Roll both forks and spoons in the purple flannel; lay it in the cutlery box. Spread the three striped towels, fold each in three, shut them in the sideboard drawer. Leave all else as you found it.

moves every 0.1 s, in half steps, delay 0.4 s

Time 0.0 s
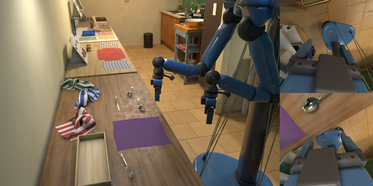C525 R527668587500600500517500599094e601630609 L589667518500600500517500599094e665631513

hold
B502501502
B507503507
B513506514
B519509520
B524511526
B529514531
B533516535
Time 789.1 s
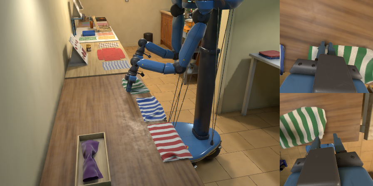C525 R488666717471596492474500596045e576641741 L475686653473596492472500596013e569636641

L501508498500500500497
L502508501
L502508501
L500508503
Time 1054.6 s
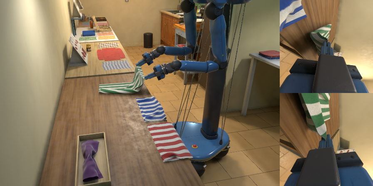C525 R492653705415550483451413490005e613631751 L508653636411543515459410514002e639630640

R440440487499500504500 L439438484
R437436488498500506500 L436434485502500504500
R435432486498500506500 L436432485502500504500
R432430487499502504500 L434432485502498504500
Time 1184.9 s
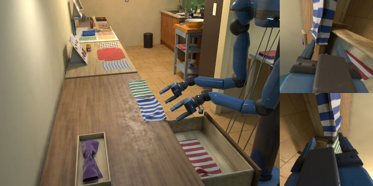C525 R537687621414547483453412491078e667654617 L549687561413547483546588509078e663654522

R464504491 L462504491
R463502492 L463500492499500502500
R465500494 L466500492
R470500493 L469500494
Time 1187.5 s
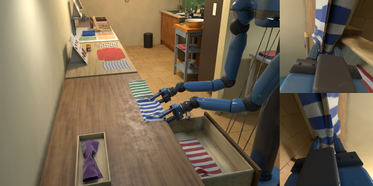C525 R518692617410540482461408493045e649655619 L529692557410540482540592507046e649650528

R509502502 L512506501
R513502502 L514504501
R515502504 L517504500
R515502504 L516504502
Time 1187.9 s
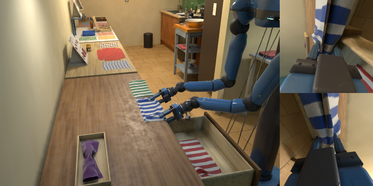C525 R518692617410540482460409492045e649655619 L530692557410540482540592507046e650650528

R513502502 L513504502
R509502502 L509504502
R505502504
hold
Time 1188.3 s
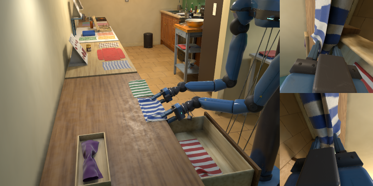C525 R521692617410540482460409492045e651655619 L533692557410540482540592507046e652651527

L503504500
R500502500
R500502500500500500500
hold
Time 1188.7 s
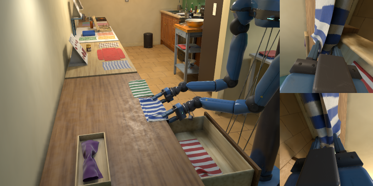C525 R522692618410540482460409492045e653655619 L534692557410540482539592507046e653651527

hold
R500498500 L500500500
R498494499 L500496500
R496488499 L497490500
R494480501 L497482500
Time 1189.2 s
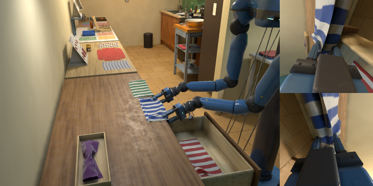C525 R522692618410540482461408492045e653655619 L534692557410540482539592507046e653651527

R497476500 L498478499
R500478500 L500478500
R501478498 L500478500
R500480500 L500478500
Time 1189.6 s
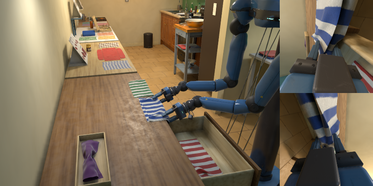C525 R522690618410541482460409492045e653655619 L533690557410541482540591508045e653651527

R500484500 L500484500
R500490500 L500490500
R500494500
L500498500
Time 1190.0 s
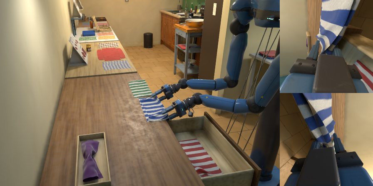C525 R522685618410541482460409492045e653655619 L533685557410541482540591508045e653652526

hold
R500500500
hold
R500500500500500500460 L500500500500500500460
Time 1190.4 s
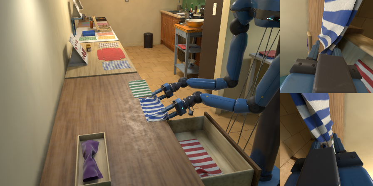C525 R522683618410541482460409492045e654655619 L533684557410541482540591508045e654652526

R500500500500500500460 L500500500500500500460
R500500500500500500460 L500498500500500500460
hold
R500498500500500500462 L500496500499500502468
L500500500500500500500
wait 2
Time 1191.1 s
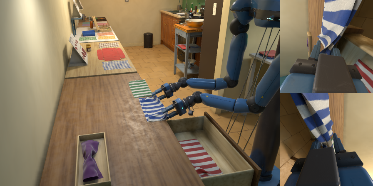C525 R521684618410541482460409492030e654655619 L534684557411541482540591507024e654652526

hold
hold
R501494498500500497500 L500494500501500498500
R501484498502500494500 L500484500502500494500
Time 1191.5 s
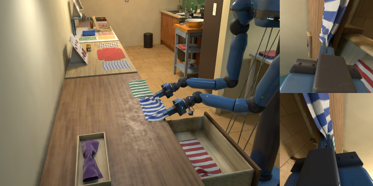C525 R521683618410540482460409492007e653655619 L533684557410541482540591508007e654652526

R500470500503500490500 L500470500501500488500
R500458500502500484500 L501458498502500484500
R500448500503500480500 L501448498504500481500
R502440501504500478500 L502440501504500478500
R504436501505500476500 L504436501505500476500
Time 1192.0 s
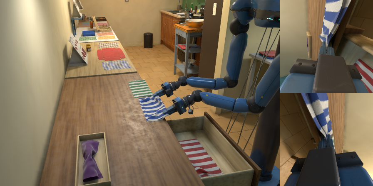C525 R522681617412544483457410491007e653655619 L533681557412544482543590508007e653652526

R508434499506500475500 L510434500506500475500
R514434498506500472500 L514436498505500474500
R518438496505500474500 L515440496505500474500
R523450490505498474500 L523450490505498474500
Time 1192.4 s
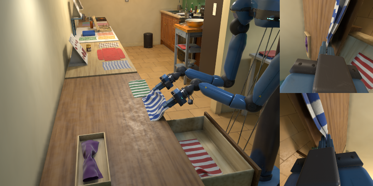C525 R522667618421559484442419489007e645655620 L534667557421559484558581511007e648650528

R532462481506498472500 L533460482506498472500
R544470468506500472500 L544470468506500472500
R552476454505500474500 L552478454505500474500
R544486445504498478500 L544488445503498480500
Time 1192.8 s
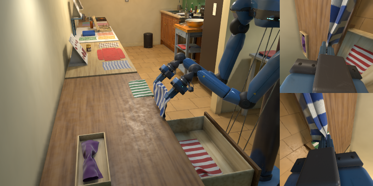C525 R526654617434574487428433486006e633653620 L538654556434574487573567514007e640646531

R532496441502498484500 L532496441501498486500
R523500440 L523500440502498491500
R520500437501498496500 L521500438501500496500
R521500436501498496500 L520500437501500496500
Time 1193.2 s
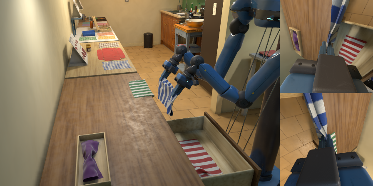C525 R536649608449585490416448484006e626651617 L548649547449585490584552516007e638646528

R521500436500500497500 L521500436
R519500434500500497500 L520500433500498497500
R518500433501500496500 L518500433500500497500
R518500433 L518500433500500497500
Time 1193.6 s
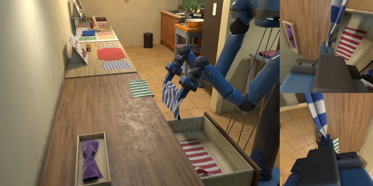C525 R540649596453588491414452483006e626651614 L552649536452587491586548516007e639647524

R518500433500500497500 L518500433501498496500
R516498432500500497500 L518500433501500496500
R516498432500498497500 L516500432500500497500
R516500435501498496500 L515500434500500497500
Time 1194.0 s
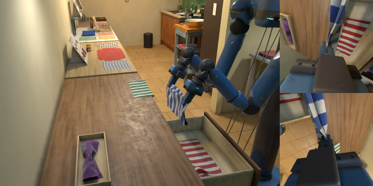C525 R544649581455589492413454483006e626650609 L556649521454588491587547517007e642649518

R514502435 L514500435500500497500
R514504435500500497500 L514502435500500497500
R514504435500500497500 L514504435500500497500
R514504435500500497500 L514506435500498497500
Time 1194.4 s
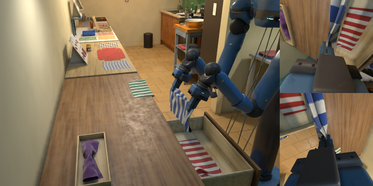C525 R548649564457590492412456482006e625648601 L560649504457590492588544517007e645650512

R511506436500500497500 L511506436500498497500
R509506442 L509506442500500497500
R509504452500500497500 L507506450
R506504465 L505504466
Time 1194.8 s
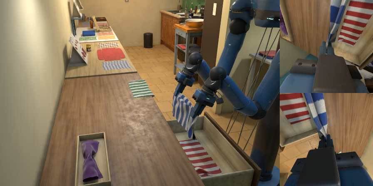C525 R551650549458591492411458482006e624646594 L563650489459591492589542517007e645650507

R503502480 L504500481
R502500491 L502498491
L501500498501500498500
R502500501
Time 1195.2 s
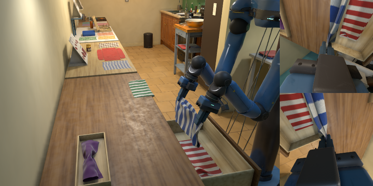C525 R553651538460591492410459483006e623644588 L564651478460591492589541517007e646650503

hold
L500498500
hold
hold
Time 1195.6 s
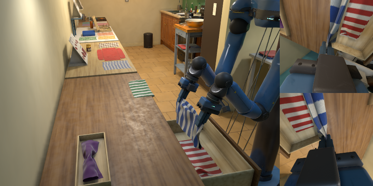C525 R553651537460591492410459483006e622644588 L565651477460591492590541517007e645650502

hold
hold
hold
hold
R500504500 L500506500
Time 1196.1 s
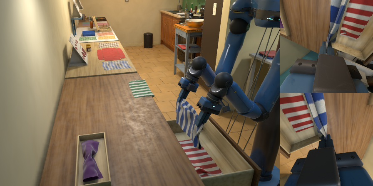C525 R553651537460591492410459483006e623644588 L565651477460591492590541518007e645649502

R498512499 L500512500
R498522499 L498522499
R497532498 L497532498
R497540498501500498500 L497540498500500497500
R497546498 L497546498
R496548499500500497500 L495548496
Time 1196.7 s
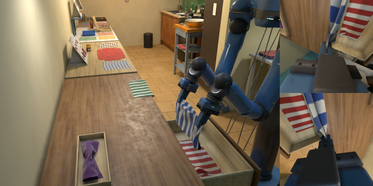C525 R553653537460591492410459483006e623644589 L564653477460591492590541517007e647650503

R494548498 L497548498
R494548498 L496548499501500498500
R496548499 L493548500
R494548498 L493548500
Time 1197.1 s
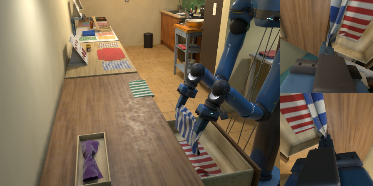C525 R552663536461592493410460482006e625646591 L563663476461592492590539517007e650651504

R493548500500500497500 L494548498
R494548501 L494548498
R496548499 L496548499500500497500
R498546499 L497546500
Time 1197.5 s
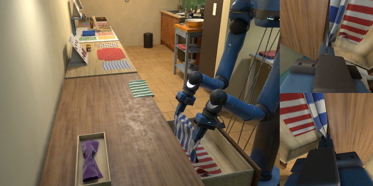C525 R550674536462592493410461482006e627647593 L562674476462592493591539518007e653652505

R500546500 L500546500
R506546502 L507546500
R515546504 L516546502
R522542504 L522542504
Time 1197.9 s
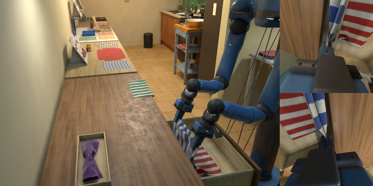C525 R549684536463593493409462483006e627647594 L561684475463593493591538518007e655653506

R526540505 L525538506
R531534506 L531536508
R536534509 L537534508
R537532508501498498500 L537532508
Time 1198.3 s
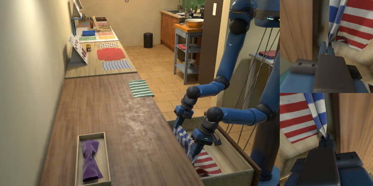C525 R550694536463593493409462483006e629649595 L562695476463593493591537517007e658653507

R537532508501500496500 L537532508501500498500
R537532508 L537532508
R537532508500500497500 L537532508501500496500
R538530509501500496500 L538530509
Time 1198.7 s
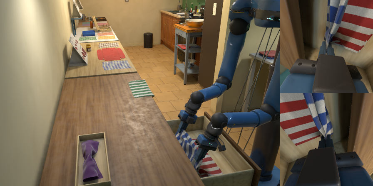C525 R558704538463593493409462482006e636651600 L570704477463593493591538518007e667655510

R540528507 L538528509500500497500
R537526508 L535524506
R530520507 L531520506501500498500
R522514504 L524514505
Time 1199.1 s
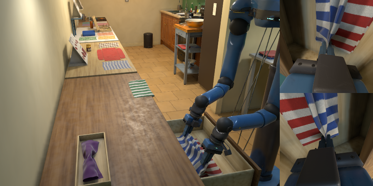C525 R566711539465593493408464482006e640653604 L578711479465594493592535518007e674655513

R513508502 L513508502
hold
hold
hold
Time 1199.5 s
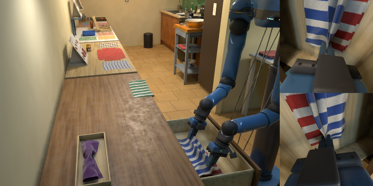C525 R573716541466594493408465482006e643654606 L585716480466594493592534518007e679655515

hold
R502498501500500500540 L502498501500500500540
R503496500500500500540 L502496501500500500540
R503496500501500498540 L502496501500500500540
R502494501501500498540 L502494501500500500540
R502494501500500500540 L503494500500500500540
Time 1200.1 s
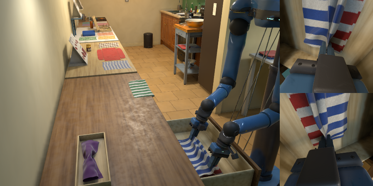C525 R575717541466594493408465482006e644654607 L587717480466594494592534518007e680655515

R502494501500500500538 L503494500500500500540
R503494500 L502494501
L502496501
hold
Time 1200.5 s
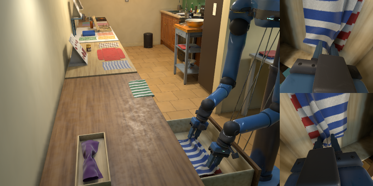C525 R575716541466594494408466482037e644654607 L587716481466594494592534518035e680655516

hold
hold
hold
hold
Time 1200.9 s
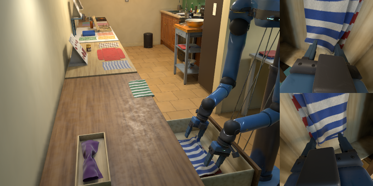C525 R576715541466594494408466482075e645654607 L587715481466594494592534518067e681655516

R503498502 L503498500
R508498503500500497500 L507498500500500497500
R513496502502500494500 L515496504500500493500
R518490503502500491500 L519492504502500491500
R520484503502498491500 L521486506503500490500
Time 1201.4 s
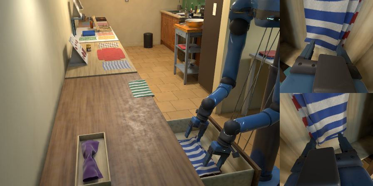C525 R576715541466594494408466482075e645654607 L588715481466594494592534518075e681655516

R522478504502500491500 L521476506502500491500
R520464503 L519464504502500494500
R516452505 L518452503501500498500
R510444503500500503500 L509444502499500504500
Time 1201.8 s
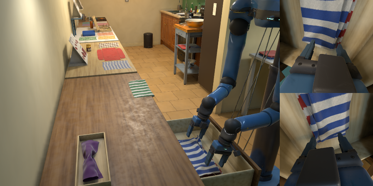C525 R579713542471596494406471482075e645654608 L591714481471596494594529518075e681655516

R502440501500500507500 L502440501498500506500
R494436501499500512500 L494436501497500510500
R486436502498500516500 L486436502497500518500
R479434502496500519500 L477434500497500520500
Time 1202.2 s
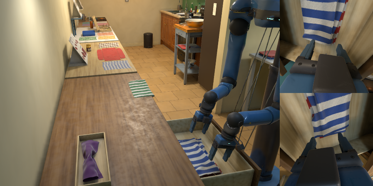C525 R583704542474596495405473482075e646654609 L595705482474596495595527518075e683655517

R472432501496500519500 L472432501496500519500
R469436502497500518500 L469436502495500516500
R469444502496500515500 L470446500496500515500
R477462500497500510500 L477462500500500510500
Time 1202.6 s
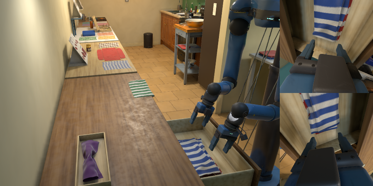C525 R580688543462592492410461482075e648654610 L592688482462592493590539518075e685654518

R486476499500500507500 L484476501500500507500
R493488500 L493488500
hold
hold
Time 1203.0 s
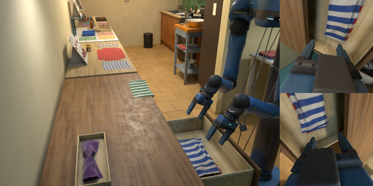C525 R575677543453588490414452483075e647654609 L587677483453588490586548517075e684654517

hold
B500497500
B500488500
L500498503 B500475501
B500463501
